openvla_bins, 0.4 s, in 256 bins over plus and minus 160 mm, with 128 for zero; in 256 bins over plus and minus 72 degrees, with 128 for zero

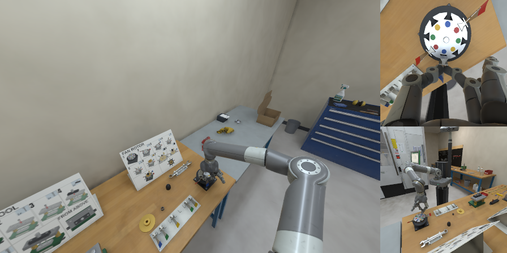R 118 348 866, 1 84 55, 100 -5 6, 0, tips 0 -11 175, 30 103 173, 0 9 177, -30 100 175. Base. Camera 879, 0 -84 -54

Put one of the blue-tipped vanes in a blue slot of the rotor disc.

128 133 132 128 128 128 0 128 128 128 128 128 128 128 128 128 128 128 128 128 128 128
